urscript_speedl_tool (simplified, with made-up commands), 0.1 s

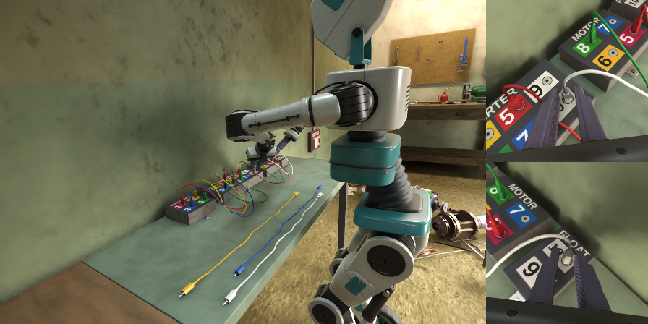R 167 378 1538, -71 70 -7, -11 0 99, 22. L 35 378 1251, -20 70 69, 96 0 28, 22. Base. Camera 450, -2 27 96, 100 7 0

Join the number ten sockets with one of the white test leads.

right: speedl(in_tool([0.000, 0.000, 0.000, 0.00, 0.00, 0.00]), a=5)
right: rq_move(198)
left: speedl(in_tool([0.000, 0.000, 0.000, 0.00, 0.00, 0.00]), a=5)
left: rq_move(198)
set_base([0.000, 0.000, 0.00])
